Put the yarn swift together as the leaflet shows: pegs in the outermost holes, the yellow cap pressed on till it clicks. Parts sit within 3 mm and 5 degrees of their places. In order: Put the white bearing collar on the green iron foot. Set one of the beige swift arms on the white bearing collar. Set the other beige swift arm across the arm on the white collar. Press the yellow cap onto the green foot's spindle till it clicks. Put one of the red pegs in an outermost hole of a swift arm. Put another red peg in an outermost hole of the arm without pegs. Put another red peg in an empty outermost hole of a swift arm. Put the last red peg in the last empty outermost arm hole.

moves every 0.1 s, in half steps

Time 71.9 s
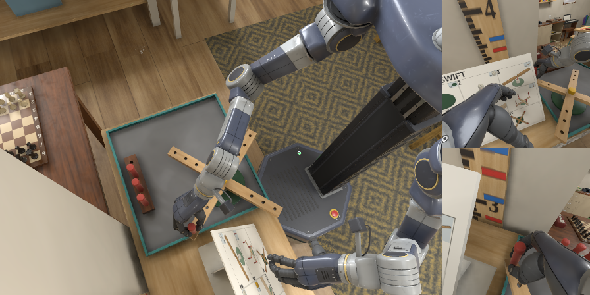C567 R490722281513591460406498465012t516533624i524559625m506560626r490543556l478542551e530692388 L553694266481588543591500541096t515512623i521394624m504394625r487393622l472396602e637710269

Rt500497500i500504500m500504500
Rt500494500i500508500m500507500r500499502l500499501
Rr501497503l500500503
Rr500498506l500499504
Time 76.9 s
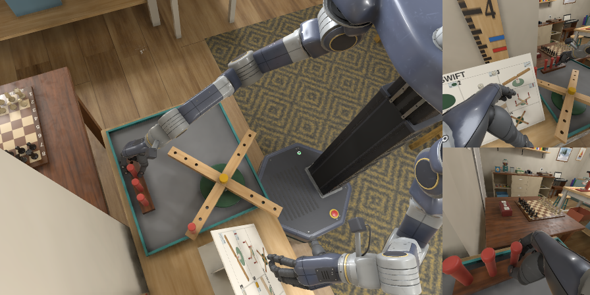C567 R441732326489587451402500521014t516531624i524560625m506560626r490540566l478539560e532695403 L553694266481588543591500541096t515512623i521394624m504394625r487393622l472396602e637710270

Rt499499500i500495500m500500499
R506502501i500495500
Rt500505498i499498499m500496498
Rt501513497i499497499m500492498r500500498l501500498
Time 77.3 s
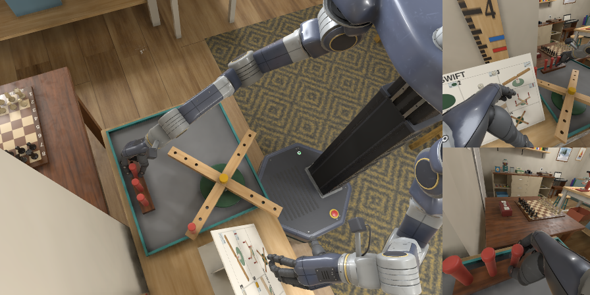C567 R441732326489587451402500521013t515530624i524556626m506560625r490540566l478539560e532695403 L553694266481588543591500541096t515512623i521394624m504394625r487393622l472396602e637710270

Rt502515496i499497498m500492498r500500497
Ri499496498l501501497
R504498502i499495498m500492497r500500497
R504488502m500491496r500500497l501500497
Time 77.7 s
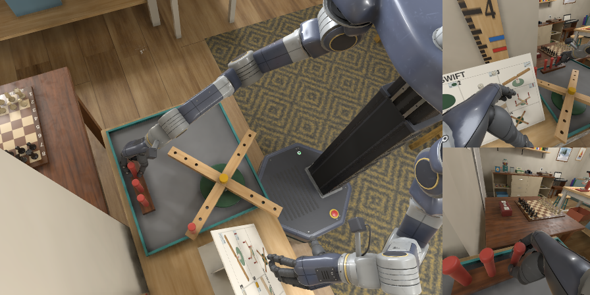C567 R441732326489587451402500521011t516533624i524557625m506559626r490540563l479540557e532695403 L553694266481588543591500541096t515512623i521394624m504394625r487393622l472396602e637710270

R506476501l500500498
R508462501t500513496m499491496r500500497l500500498
R510454499500498500500t500514496l500500498
R522454496500496500500r500501497l500501498
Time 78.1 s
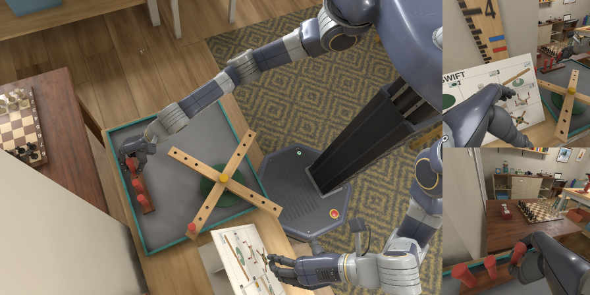C567 R443723326490587451402500521010t516533624i524557625m506559626r490540559l479540554e531693404 L553694266481588543591500541096t515512623i521394624m504394625r487393622l472396602e637710270

R536456493500494500500i498494498l500501498e484482495
R553450490500490500500m500490496l500501498
R567442486500484500500t500515495m500490495r499501498
R581446481500476500500t500516494i499493497m500489495l500501499
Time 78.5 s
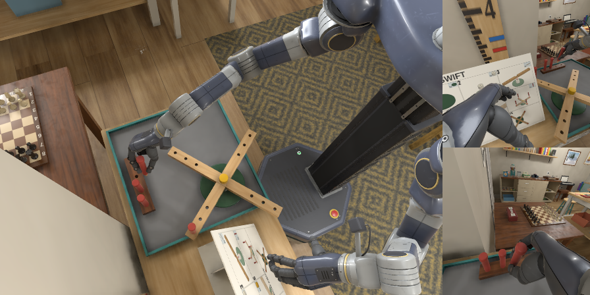C567 R455711323494586450401499511010t516533624i523557625m506559626r490542557l478541552e531694407 L553694266481588543591500541096t515512623i521394624m504394625r487393622l472396602e637710270

R589454479500472500500l500501499
R596468476502472498500r500502499e496498502
R600478476502472498500i499494498e498498502
R602486473500472498500e504504498
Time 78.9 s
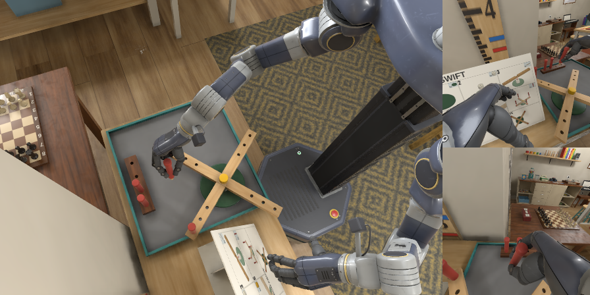C567 R473705318503587450400500493010t516533624i524556625m507559626r490543556l478542551e534696410 L553694266481588543591500541096t515512623i521394624m504394625r487393622l472396602e637710269

R602492473500470500500e506506496
R602496475500470500500e505508494
R604498475500472498500e505506492
R604502473500472498500
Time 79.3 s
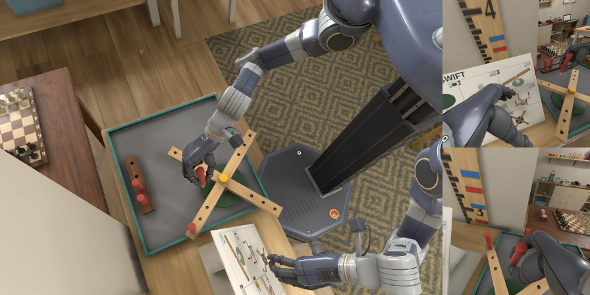C567 R499703312515587452405500470010t516533624i524556625m507559626r490543556l478542551e538699411 L553694266481588543591500541096t515512623i521394624m504394625r487393622l472396602e637710269

R602504473500472500500
R602504473500472500500
R604506473502472500500e497500486
R602508475502472500500e495498484
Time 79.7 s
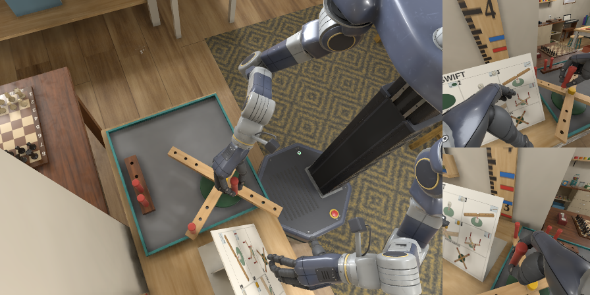C567 R521704306524587457413500450010t516533624i524556625m507559626r490543556l478542551e541702409 L553694266481588543591500541096t515512623i521394624m504394625r487393622l472396602e637710270

R602512475500472498500t500516495i498495498m499488494e499502482
R602516475500474498500
R598522476500478500500
R589532479500484500500
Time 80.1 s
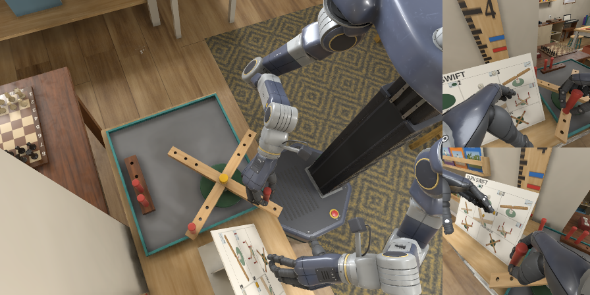C567 R541706301531587462423500437010t516533624i523557625m507559626r490543556l478542551e544705405 L553694266481588543591500541096t515512623i521394624m504394625r487393622l472396602e637710269

R573540484500492500500
R546538492500496500500
R520532498e506504505
R506520501
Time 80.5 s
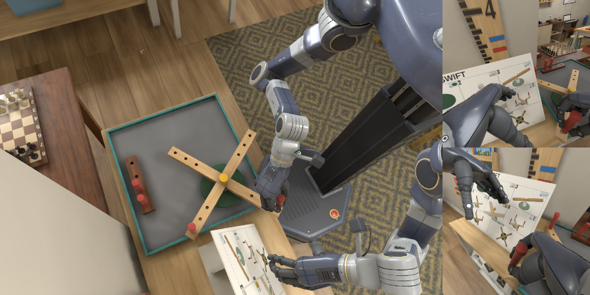C567 R551714298533587463425500433010t516533624i523557625m507558626r490543556l478542551e550709405 L554694266481588543591500541096t515512623i521394624m504394625r487393622l472396602e637710269

hold
hold
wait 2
R504502504
R504504506
